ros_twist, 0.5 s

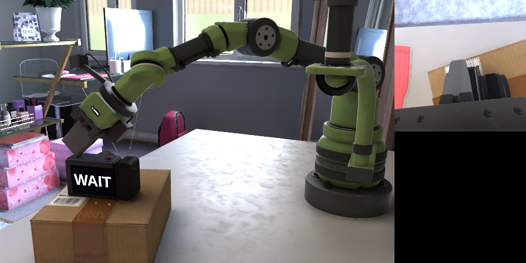R 409 381 181, 68 23 -70, 21 -97 -11, 0. Camera -56 885 369, 41 -88 -25, -90 -43 0

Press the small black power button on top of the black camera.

twist: {linear: {x: -0.021, y: -0.021, z: 0.110}, angular: {x: 0.00, y: 0.00, z: 0.00}}
gripper: {position: 0.000}
